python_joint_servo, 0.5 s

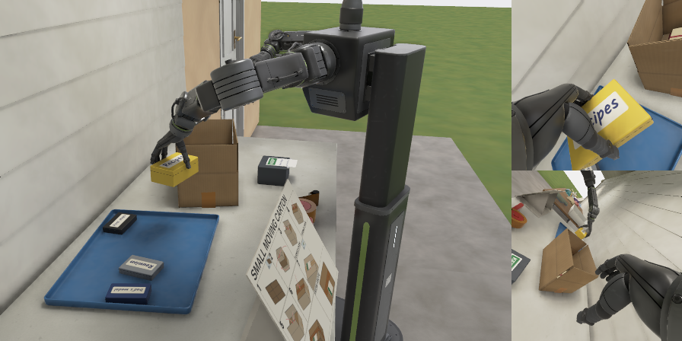R joints 85 55 -89 73 -35 70 87, 557 -232 354, 14 35 -93, -11 94 33, 70, tips 13 -2 104, 17 80 105, 4 81 105, -10 82 102, -23 82 89. L joints 66 98 -91 126 51 -48 56, 381 408 229, -12 -2 -99, -98 -18 12, 80, tips 12 9 103, 17 -86 105, 3 -81 105, -11 -81 102, -24 -88 85. Torso joints 825. Base. Camera -535 1272 746, 54 -75 -40, -81 -59 1
right.servo_j([1.486, 0.966, -1.554, 1.282, -0.616, 1.223, 1.517])
right.gripper.move(0.070)
right.move_thumb(0.013, -0.002, 0.104)
right.move_index(0.017, 0.080, 0.105)
right.move_middle(0.004, 0.081, 0.105)
right.move_ring(-0.010, 0.082, 0.102)
right.move_little(-0.023, 0.082, 0.089)
left.servo_j([1.149, 1.711, -1.583, 2.204, 0.887, -0.835, 0.971])
left.gripper.move(0.080)
left.move_thumb(0.012, 0.009, 0.103)
left.move_index(0.017, -0.086, 0.105)
left.move_middle(0.003, -0.081, 0.105)
left.move_ring(-0.011, -0.081, 0.102)
left.move_little(-0.024, -0.088, 0.085)
torso.move(0.825)
base.move(0.000, 0.000, 0.000)

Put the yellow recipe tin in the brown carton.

right.servo_j([1.486, 0.968, -1.554, 1.285, -0.616, 1.222, 1.517])
right.move_thumb(0.012, -0.002, 0.104)
right.move_middle(0.004, 0.080, 0.105)
right.move_ring(-0.011, 0.082, 0.102)
left.servo_j([1.260, 1.401, -1.387, 2.147, 1.229, -1.012, 0.457])
left.gripper.move(0.065)
left.move_thumb(0.014, -0.037, 0.101)
left.move_index(0.017, -0.066, 0.109)
left.move_middle(0.004, -0.070, 0.105)
left.move_ring(-0.010, -0.074, 0.103)
